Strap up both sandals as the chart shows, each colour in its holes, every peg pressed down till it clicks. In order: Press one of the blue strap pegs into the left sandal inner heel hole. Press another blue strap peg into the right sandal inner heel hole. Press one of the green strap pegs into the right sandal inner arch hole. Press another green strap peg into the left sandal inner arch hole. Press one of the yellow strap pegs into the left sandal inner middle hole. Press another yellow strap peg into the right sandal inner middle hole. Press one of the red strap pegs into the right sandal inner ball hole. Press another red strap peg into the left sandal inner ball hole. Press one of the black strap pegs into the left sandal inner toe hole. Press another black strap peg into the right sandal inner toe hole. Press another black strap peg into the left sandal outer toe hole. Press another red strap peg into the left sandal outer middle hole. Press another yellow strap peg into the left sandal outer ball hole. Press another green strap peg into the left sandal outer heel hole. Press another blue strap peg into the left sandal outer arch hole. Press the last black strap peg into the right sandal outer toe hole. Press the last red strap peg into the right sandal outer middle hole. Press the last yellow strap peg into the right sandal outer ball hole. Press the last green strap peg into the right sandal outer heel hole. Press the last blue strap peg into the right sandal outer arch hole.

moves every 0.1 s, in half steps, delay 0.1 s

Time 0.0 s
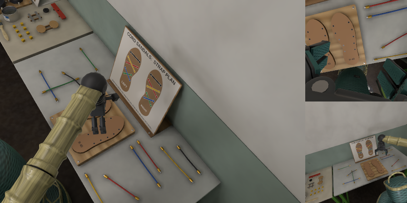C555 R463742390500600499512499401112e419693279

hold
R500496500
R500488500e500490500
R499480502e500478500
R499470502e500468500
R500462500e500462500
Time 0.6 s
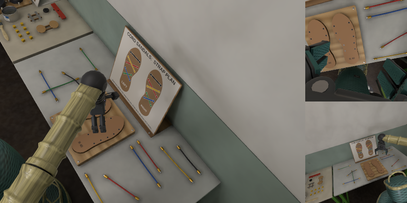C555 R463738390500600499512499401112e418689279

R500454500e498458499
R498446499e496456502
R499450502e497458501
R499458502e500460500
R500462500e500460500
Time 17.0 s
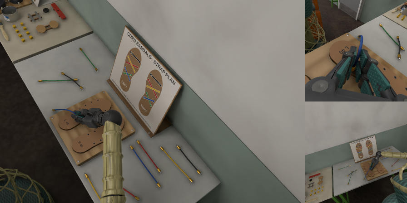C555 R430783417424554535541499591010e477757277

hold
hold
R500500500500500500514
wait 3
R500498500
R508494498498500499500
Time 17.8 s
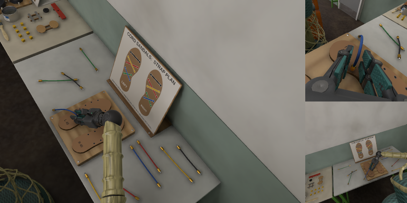C555 R430783417424554535541499591025e477757277

R518488492
R534472485
R545454478499506497500
R549446475497518494500
R545446478493530489500e489456447
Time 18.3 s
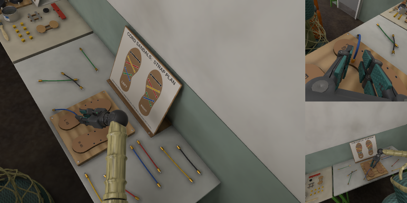C555 R440774413427557539547500588025e476751270

R537452485487546483500e485446443
R532458489483558481500e481434438
R528462491481566482500e478420446
R528468491476570481500e480418463
R533476491474572485500e483420478
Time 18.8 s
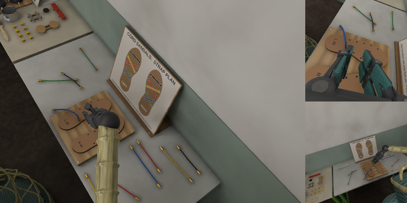C555 R449764409465574557586501551025e471732257

R537486489474572489500e486426496
R543496486472572493500e490432508
R548502486473572495500e494438522
R550506485472572500500e497442533
R550508483472572504500e499448541
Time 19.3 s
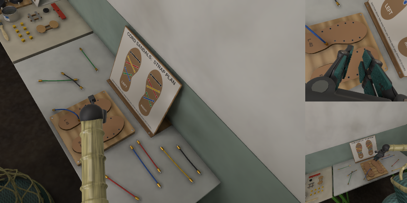C555 R462763405506589546599501485025e468715259

R551508481473572507500e501454547
R553510480473572510500e502462548
R553510477476572514500e502468548
R552510475478572517500e502474540
R553512473479572520500e503484534
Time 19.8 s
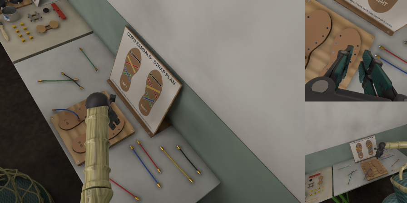C555 R476765399516597517567502426025e469706269

R551512472482572522500e504494528
R549514471487572522500
R545518471492572521500
R538524471496572514500e501508494
R532532473498574508500e501512487
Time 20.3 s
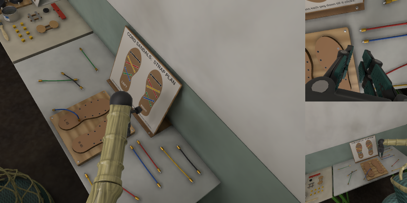C555 R489769391502600501505501400025e469706272

R527538474500576504500e500512484
R524542475499576502500e499510481
R523546472500574500500e499512481
R525548473500570500500e499512481
R527546474500560500500e499512486
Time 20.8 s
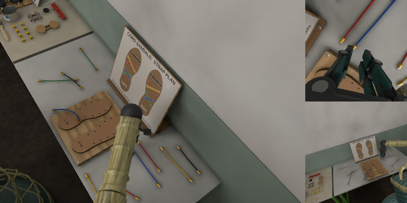C555 R496781384500600500439500421025e469709267

R527540478500548500500e500512488
R519530483500534500500e501512491
R513518489501520498500e501508494
R505508496499510497500
R500500500
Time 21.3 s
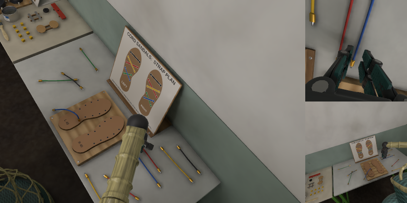C555 R501789379500600500419500442025e469711265

hold
R499498502500498500500
hold
hold
hold
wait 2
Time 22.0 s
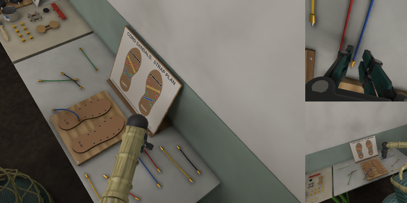C555 R501788380500600500419500441025e469711266

hold
R495514504
R495528509
R495534509
R497532505
R497522501e504516500
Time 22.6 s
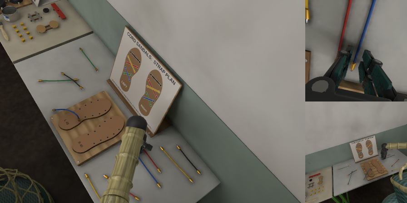C555 R500795381500600500419500441025e470712268

R500514500500500500475
R500506500
hold
hold
hold
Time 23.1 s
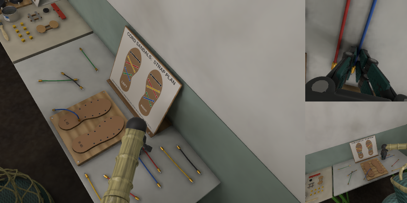C555 R500797381500600500419500441010e471714267

R497488501500502500500
R496472500500506500500
R493444496497508498500
R492420493491510495500e489462503
R489394491486512492500e484448507
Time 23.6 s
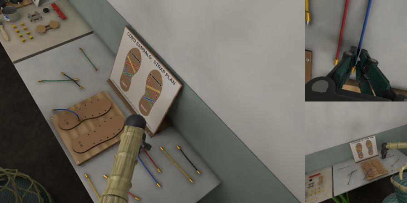C555 R499786380502600498416500446010e469709267

R484380488482514492500e480434514
R474370485478516490500e475426518
R462370482475518488500e472422523
R447386483472520488500e470422531
R436404486469520489500
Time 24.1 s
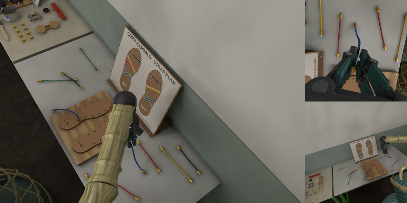C555 R491753375511597478408501460010e462689271

R422432487463522488500e451394560
R412454488459522487500e430368580
R406472487458520489500e413362593
R406486482458518489500e404372601
R413500479459516490500e402392607
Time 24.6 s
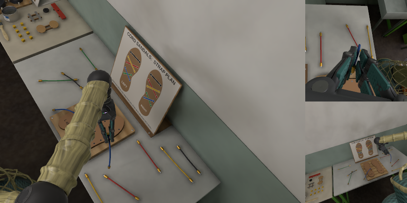C555 R468742371514581443403501477010e443657291

R418512482462516494500e405412614
R426528500470514496500e413434621
R436544518480510498500e421454627
R448558537488508500500e421468635
R456568551497506501500e419482643
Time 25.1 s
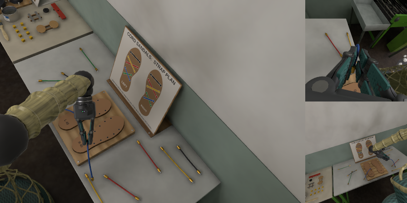C555 R450752372509564424401500489010e420641325

R470572559e418496644
R481572561e425510639
R489570558e460528611
R492568553e497540580
R495560544e514540555
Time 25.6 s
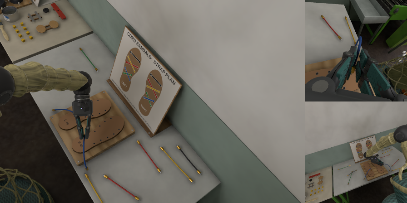C555 R445771388508564424400500490010e406646358

R494550534e515536541
R496532523e510524527
R497518512e505514515
R500508504e504508505
Re502504501
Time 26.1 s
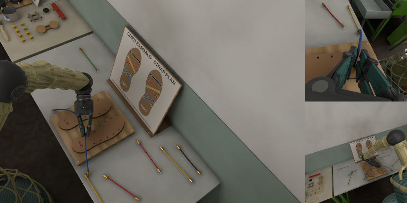C555 R444779393508565424401500490010e409652365

hold
hold
hold
hold
hold
